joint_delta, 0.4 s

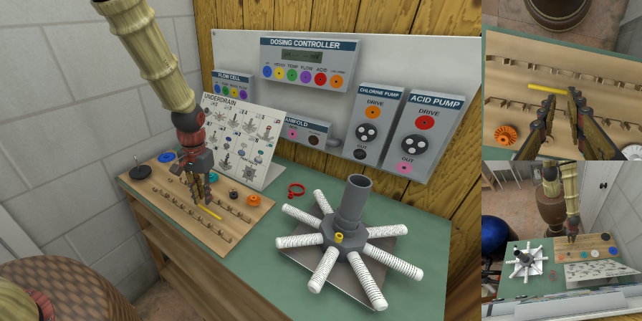R joints -2 16 43 95 0 24 1, 530 18 71, 2 0 -100, -3 100 0, 20. Torso joints 282. Base. Camera 112 -348 571, 73 39 -56, 45 -89 -3

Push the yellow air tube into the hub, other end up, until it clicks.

R507500501501494500811500 B500500500
